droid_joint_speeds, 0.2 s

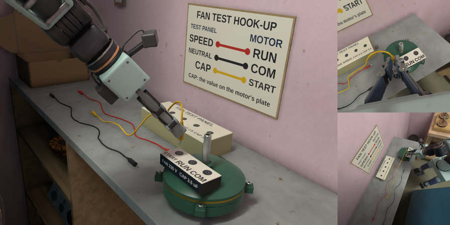R joints -16 -18 -20 136 -59 50 88, 376 -203 161, 35 -59 -73, -84 -54 4, 11. Torso joints 254. Base. Camera -208 -305 429, 91 18 -38, 21 -98 5

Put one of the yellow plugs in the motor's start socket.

[0.07, -0.01, 0.07, 0.13, -0.20, -0.09, 0.42, 1.00, 0.000, 0.000, 0.000, 0.00]
